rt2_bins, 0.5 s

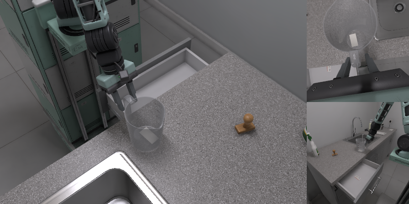R 608 -182 114, 37 3 -93, 7 -100 0, 42. Camera 1135 -498 873, -49 39 -78, 63 78 -1

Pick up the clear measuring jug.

0 125 127 119 128 128 129 158
